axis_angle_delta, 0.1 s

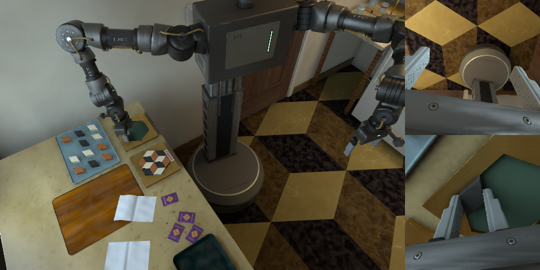R 53 -564 29, 0 0 -100, -95 31 0, 30. L 571 272 205, 0 0 -100, 0 -100 0, 110. Base. Camera 947 -482 1108, -57 19 -80, 34 94 -2

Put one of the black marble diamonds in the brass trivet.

right position: 0.0 0.0 0.0; gripper: 4.5
left position: 0.0 0.0 0.0
base: 0.0 0.0 0.0
